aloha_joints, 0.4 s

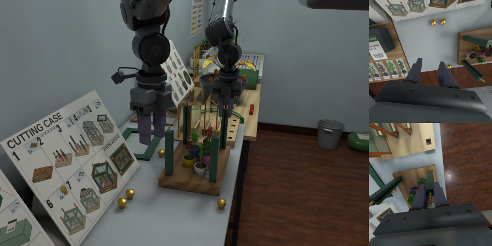R joints 71 28 -119 115 -61 -31 84, 276 -126 170, 0 0 -100, -100 2 0, 21. L joints 88 51 -118 108 -62 -10 -56, 410 287 247, 0 0 -100, -35 -94 0, 42. Torso joints 658. Base. Camera 182 961 571, 20 -90 -38, -97 -23 3
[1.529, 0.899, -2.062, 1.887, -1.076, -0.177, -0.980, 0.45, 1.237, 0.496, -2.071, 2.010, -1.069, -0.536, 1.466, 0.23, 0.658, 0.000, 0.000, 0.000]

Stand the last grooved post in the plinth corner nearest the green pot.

[1.529, 0.899, -2.062, 1.887, -1.076, -0.177, -0.980, 0.45, 1.228, 0.493, -2.074, 1.998, -1.060, -0.539, 1.456, 0.43, 0.658, 0.000, 0.000, 0.000]
